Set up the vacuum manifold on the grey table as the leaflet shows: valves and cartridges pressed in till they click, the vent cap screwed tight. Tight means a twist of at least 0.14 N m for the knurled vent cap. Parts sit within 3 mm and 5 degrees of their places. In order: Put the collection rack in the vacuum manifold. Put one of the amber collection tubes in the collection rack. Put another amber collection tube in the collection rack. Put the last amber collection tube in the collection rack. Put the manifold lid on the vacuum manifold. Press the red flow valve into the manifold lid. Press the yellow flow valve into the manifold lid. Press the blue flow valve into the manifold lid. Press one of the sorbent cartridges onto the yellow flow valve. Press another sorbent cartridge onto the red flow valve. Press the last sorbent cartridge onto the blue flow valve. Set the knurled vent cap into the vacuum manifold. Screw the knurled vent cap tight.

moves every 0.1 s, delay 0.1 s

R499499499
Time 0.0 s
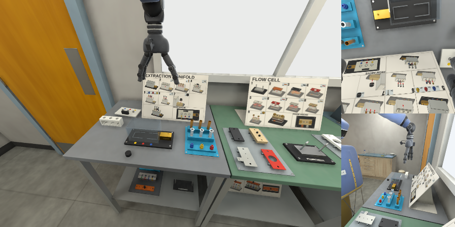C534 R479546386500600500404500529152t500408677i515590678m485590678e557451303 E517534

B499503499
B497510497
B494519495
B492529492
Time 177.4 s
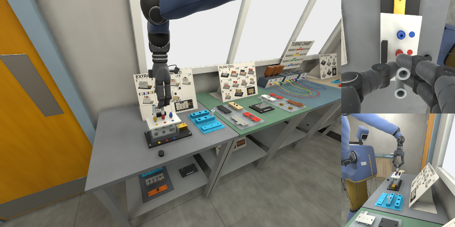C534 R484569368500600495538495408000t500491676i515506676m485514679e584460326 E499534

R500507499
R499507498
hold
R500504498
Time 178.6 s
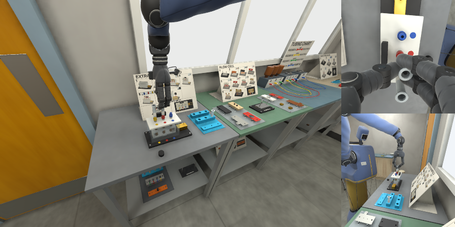C534 R484571368500600495538495408000t500492674i515506676m485514679e584461327 E499534

R499512499t500492500i500510501m500507500
R500509498t500486501i500517503m500510500
R500506496t500488502i500519504m500510500
R500498495i500516504m500506500
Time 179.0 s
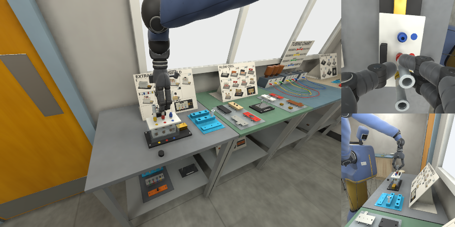C534 R484575367500600494538495408010t500484674i515513675m485520678e584463329 E499534

R499489496i500504501m500500499
R499480498i500498500m500497500e499490491
R499474499
R499471499
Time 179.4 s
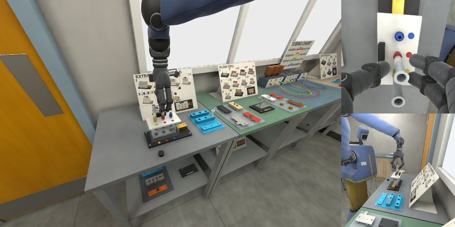C534 R484572366500600495538495408025t500477676i515525678m485524678e585461326 E499534

R501471500
R510476504
R526485512501500500500
R539495518e524500490
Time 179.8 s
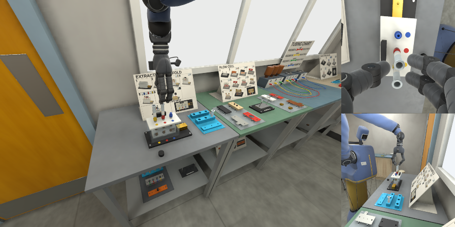C534 R487560368500600495538495408023t500476676i515523678m485523678e586456321 E499534

R546503521e527503491
R547507521501500499500
R546510521
R545512521502500499500
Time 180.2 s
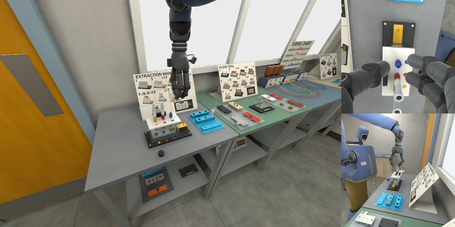C534 R505561376500600496538496408023t500476676i515523678m485523678e597457317 E499534

R546514522e527512497
R546516521e525512497
R545517521502500500500e524513499
R544518521e524514500
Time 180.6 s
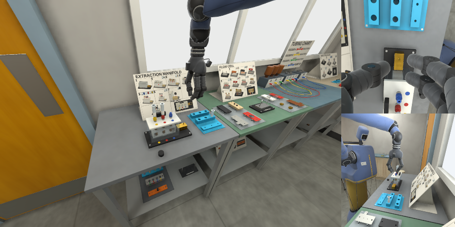C534 R525567386500600497538497408023t500476676i515523678m485523678e608462316 E499534

R544520520e522515501
R543523519502501499500
R542525519
R539528518502500499500
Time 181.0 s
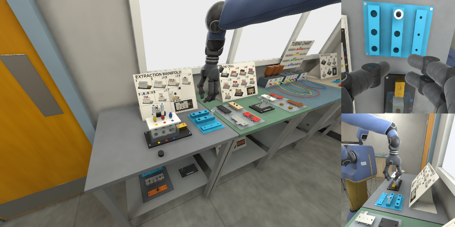C534 R545576395499600498538499407023t500476676i515523678m485522678e619468315 E499534

R535532516
R526532512e512518507
R514525507
R505515502
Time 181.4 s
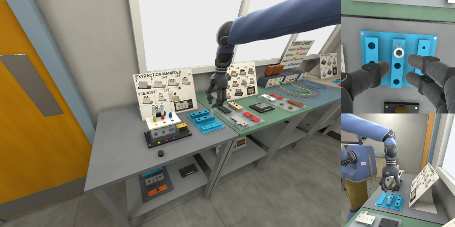C534 R560590402500600499538499408023t500476676i515523678m485522678e626476317 E499534

hold
hold
R498498499501500500500
hold
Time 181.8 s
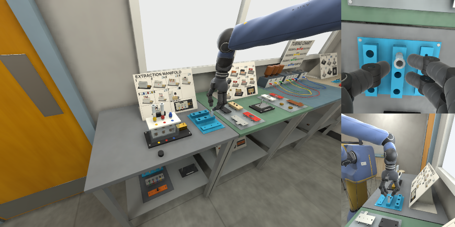C534 R562594403500600500538500407023t500476676i515523678m485522678e627478318 E499534

hold
R499502499t500501500i500499500m500498500
R499506499t500504499i500496499m500496499e506512506
R499508499t500501500i500499500m500498500e509518508
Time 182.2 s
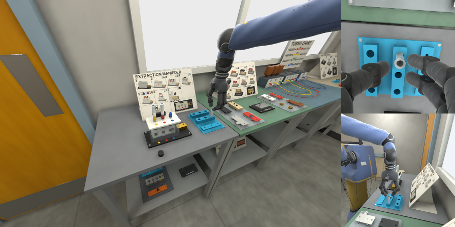C534 R562595403500600500538500407023t500476676i515523678m485522678e627479318 E499534

R500510499m500501500e508518508
R500510499m500501501e505513507
R499509499m500501500
R498508498
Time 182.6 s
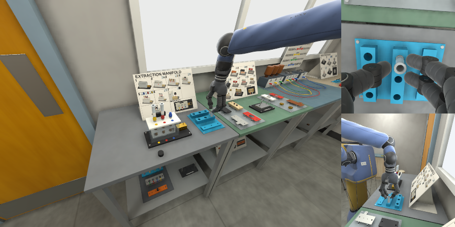C534 R562599403500600500538500407020t500478676i515521678m485521678e630485320 E499534

R499507498
R499503499
hold
hold
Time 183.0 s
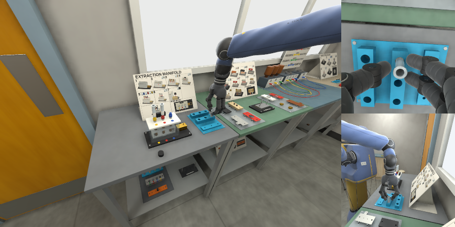C534 R562603403500600500538500407021t500478676i515521678m485521678e630486322 E499534

hold
Rt500504500i500496500m500495500
hold
Ri500495500m500495500
Rt500504500i500495500m500495500
Rt500504500i500495500m500495500
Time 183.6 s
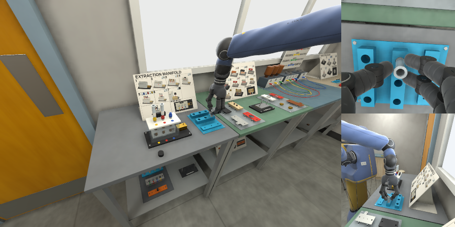C534 R562603403500600500538500407013t500481676i515518678m485517678e630486322 E499534

Ri500495500m500495500
Rt500504500i500495500m500495500
Rt500504500i500495500m500495500
Rt500499500i500499500m500499500
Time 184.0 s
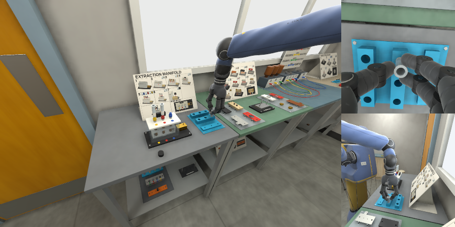C534 R562603403500600500538500407005t500485676i515513678m485512678e630486322 E499534

Rt500502498i500498498m500497498
Rt500506497i500495497m500495497
Rt500509497i500494497m500494497
R499496499
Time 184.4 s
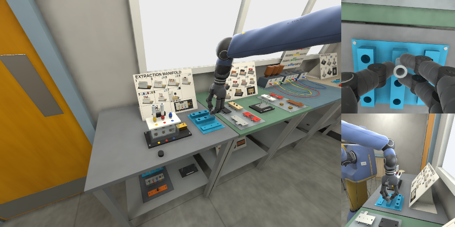C534 R562603403500600500538500407002t500485676i515511677m485510678e630486322 E499534

R499491499
R499484499i500494498
R499479499m500494498
R496473497
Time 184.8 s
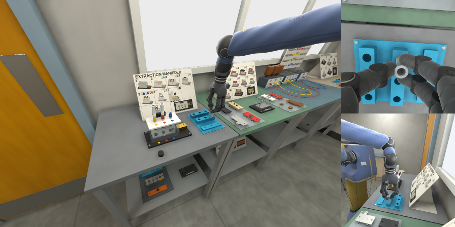C534 R562600403500600500538500407000t500487676i515511677m485509677e630485321 E499534

R492466495e492485493
R482462491e488481493
R470462486
R462467482
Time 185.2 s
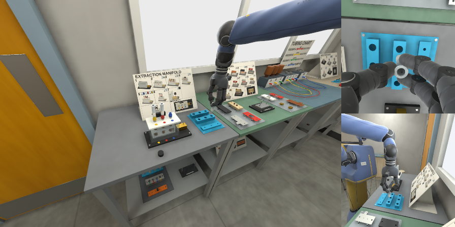C534 R558586402500600501538501408000t500487676i515510677m485509678e627478317 E499534

R459472480
R457475479e480485501
R456477478e478485502
R454479477e474479498
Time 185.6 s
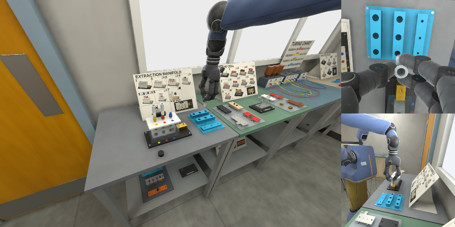C534 R542574394500600501538501407000t500487676i515510677m485509678e620471316 E499534

R454481477e470475494
R453482477e472480497
R453484477e476488502
R453486477
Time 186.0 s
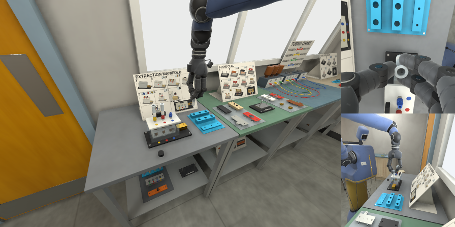C534 R522566384501600501538500407000t500487676i515510677m485509677e608461315 E499534

R452489476
R454494477
R457499479e476497509
R467505484
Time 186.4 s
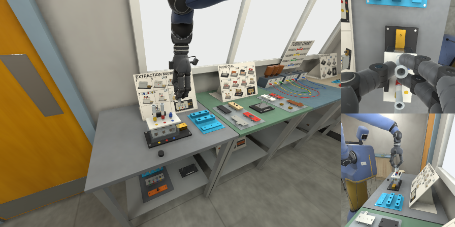C534 R502562375500600501538501407000t500487676i515510677m485509677e597457317 E499534

R482509491500500500500
R494510497
hold
hold
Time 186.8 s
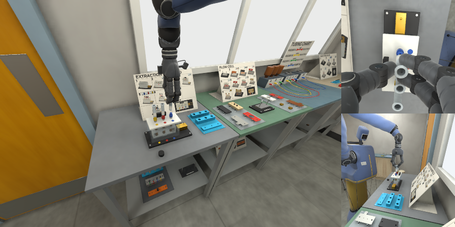C534 R494566371501600501538500407000t500487676i515510677m485509677e591457320 E499534

hold
R498499498
hold
hold
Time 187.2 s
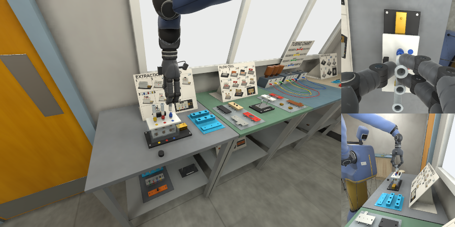C534 R493566371500600501538500407000t500487676i515510677m485509677e591458320 E499534

R500501499
R500502499501500501500
R500504499
R500504499
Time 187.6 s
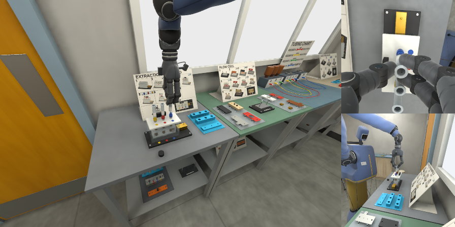C534 R494567371500600501538501407000t500487676i515510677m485509677e592458321 E499534

R499504499
R499505499
R499499499
hold
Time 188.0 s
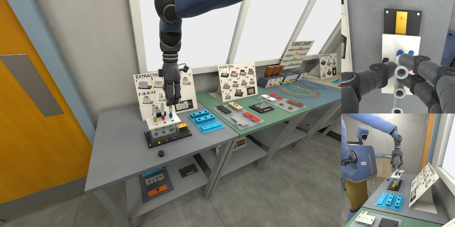C534 R494568371499600501538502407000t500488675i515510677m485509677e593459322 E499534

hold
hold
hold
hold
Rt500508497i500494498m500494498
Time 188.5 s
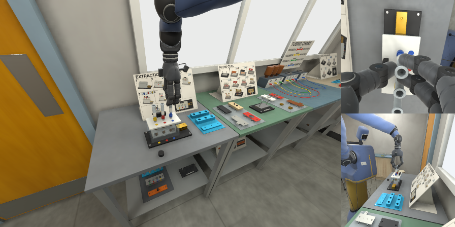C534 R494568371499600501538501407000t500488676i515510677m485509677e593459321 E499534

R499498500t500512495i500490497m500490496
Rt500513494i500490496
R500500500i500489496m500489495
R499502500t500513494
R499503499
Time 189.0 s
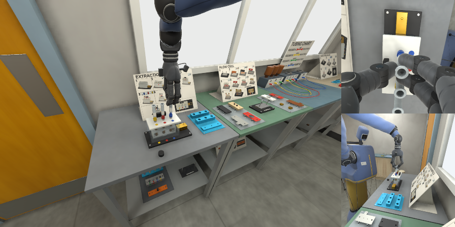C534 R494568371499600501538501407000t500489675i515509677m485508677e593459321 E499534

R499503499
R499504499
R499506499
R499507499
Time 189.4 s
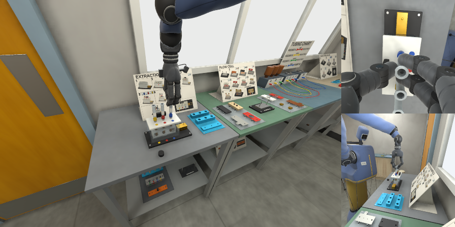C534 R494569371499600501538501407000t500489675i515509677m485508677e593460322 E499534

R499507499
R499507498
R499506498
hold
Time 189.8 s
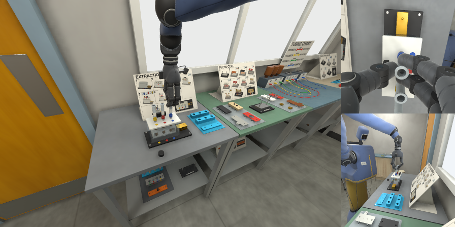C534 R494570371499600501538501407000t500489675i515509677m485507677e593461323 E499534

hold
R499503499
Rt500507497i500495498m500495498
R499507499t500497500i500505500m500506500
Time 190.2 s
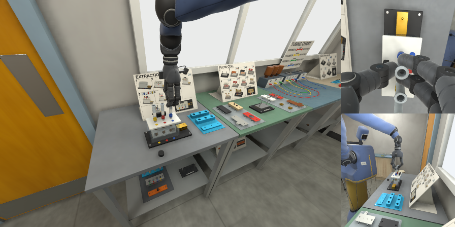C534 R494570372499600501538501407000t500489675i515509677m485507677e593461323 E499534

R499511499t500488501i500513501m500514501
R500513499t500487502i500514502m500515502
R500511498t500489501i500514501m500515502
R500505496t500496500i500507500m500508501
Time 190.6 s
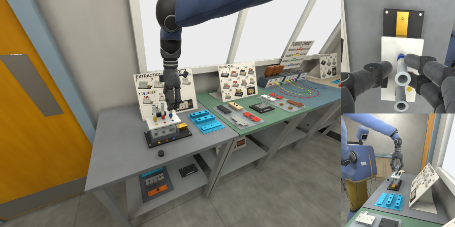C534 R494574372500600501538501407019t500478676i515520678m485520678e593462324 E499534

R500500494t500499500i500502500m500502500
R499492496i500499500m500499500
R499485498m500498500
R499478499e498489490
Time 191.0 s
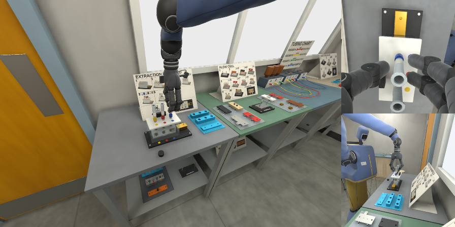C534 R494574370499600501538502407025t500476676i515524678m485524678e594463324 E499534

R499473499
R498469497500503500500
R497468494500506500500
R494475481500512499500
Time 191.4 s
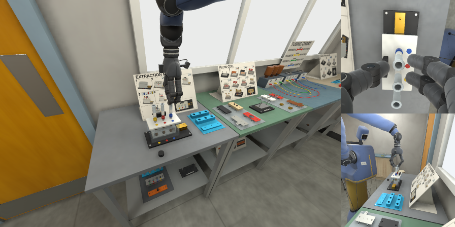C534 R494562370499600501535502406025t500476676i515523678m485523678e594458319 E499534

R489485467500519499500e500494492
R486501458500523500500e502501499
R485515456499525500500
R487528458499526500500
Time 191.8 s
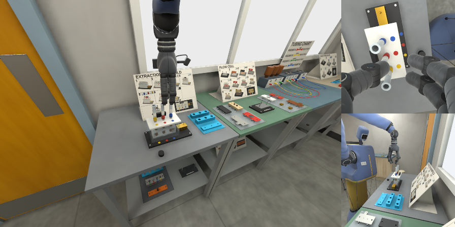C534 R490559356500600502508502400025t500476676i515523678m485523678e594455316 E499534

R488536463499526500500
R490542469499526500500e497521524
R491545474499525500500e495522525
R493547479499525501500e494525527
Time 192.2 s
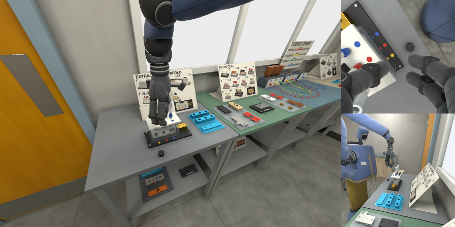C534 R486575342501600502469502405025t500476676i515523678m485523678e592461324 E499534

R495549484499526501500e494528529
R497549489499525501500e493530529
R498547493499523500500e493530527
R498534496500517500500e495524521
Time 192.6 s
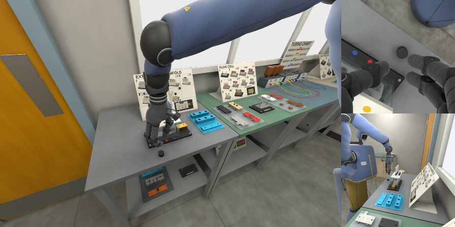C534 R484596336501600501437501423025t500476676i515523678m485523678e588472335 E499534

R498521498500511501500e499517513
R499509498500505501500
hold
hold
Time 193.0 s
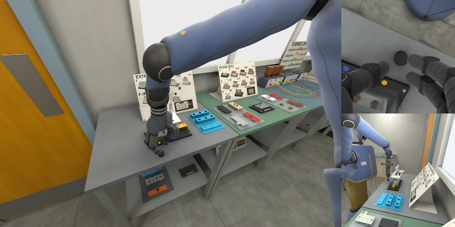C534 R484605335500600500426500433025t500476676i515523678m485523678e586479341 E499534

hold
Rt500495500i500504500m500504500
R499501499t500491500i500509500m500509500
R499503499t500492500i500508500m500508500
R499504498
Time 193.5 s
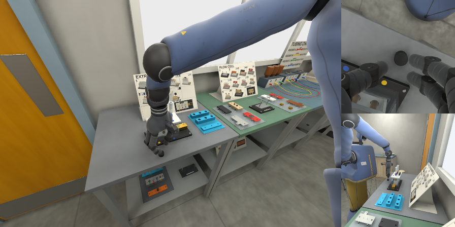C534 R484605335500600500426500432032t500472677i515526678m485526678e586479341 E499534

R498504498
R498504498
R498504499
R499504499
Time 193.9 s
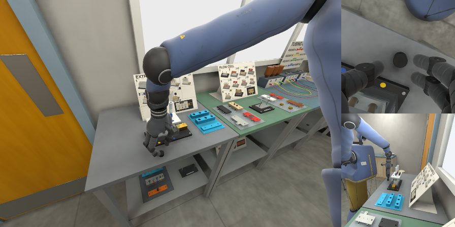C534 R484607335500600500426500432041t500467677i515531678m485531678e585480343 E499534

R499505498
R499505498
R498504498
R498504499
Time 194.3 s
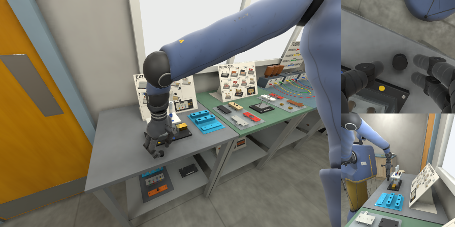C534 R484609334500600500426500432042t500467677i515531678m485531678e584482344 E499534

R499504499
R499504499
R499504499
R499504499
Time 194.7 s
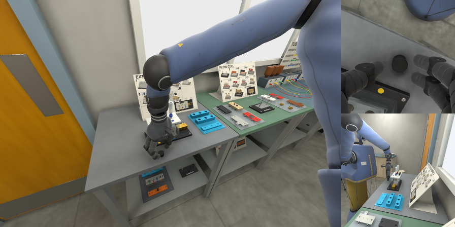C534 R483612334500600500426500432042t500467677i515531678m485531678e584483345 E499534

R499504499
R499505499
R499505499e499502501
R499504499
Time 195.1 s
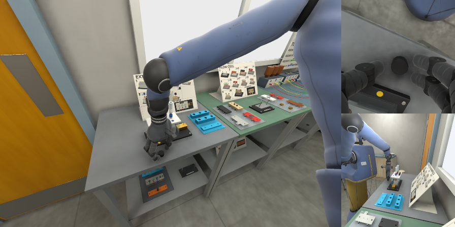C534 R483614334500600500426500432042t500467677i515531678m485531678e583485346 E499534

R499504499
R500504499
R500503499
R499499499
